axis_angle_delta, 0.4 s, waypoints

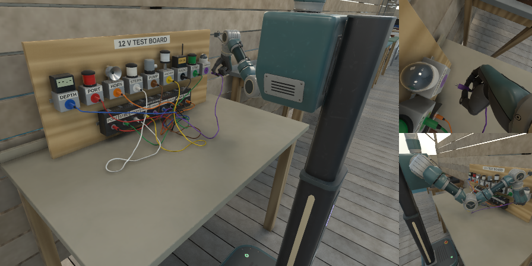R 619 -406 201, 36 48 -80, 0 -86 -51, 0, tips 18 36 106, 19 57 108, 6 46 62, -10 43 56, -22 42 50. Base. Camera -195 711 557, 56 -69 -46, -76 -64 5

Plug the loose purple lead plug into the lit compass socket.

position: 0.4 0.0 -0.1; rotation: -0.41 -0.88 -0.23 0.3; gripper: 0.0; thumb: 0.3 1.8 -1.1; index: 0.5 -2.0 -1.4; middle: 0.0 0.1 -0.2; ring: -0.1 0.1 -0.2; little: 0.0 0.0 -0.1
base: 0.0 0.0 0.0
